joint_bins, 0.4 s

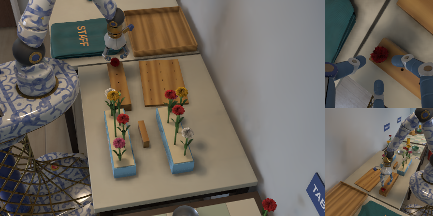R joints -5 22 -7 130 43 29 68, 429 69 119, 10 29 -95, -27 -91 -31, 48, tips 0 -32 147, 28 16 147, -28 16 147. Torso joints 566. Base. Camera -184 -1195 1225, 40 57 -72, 84 -54 4

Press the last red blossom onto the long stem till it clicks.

158 133 141 133 160 136 82 87 128 128 128 128 128 128 128 128 128 128 128 128 128
